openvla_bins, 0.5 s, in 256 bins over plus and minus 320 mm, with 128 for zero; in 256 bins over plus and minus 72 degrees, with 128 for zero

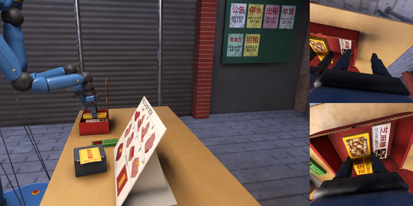R -360 69 1349, 16 95 28, -19 -25 95, 55. L -456 -5 1467, 33 90 30, -19 -25 95, 61. Base. Camera 502, 1 -97 -26

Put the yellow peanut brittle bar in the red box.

129 149 136 128 128 128 140 128 128 128 128 128 128 165 128 128 128
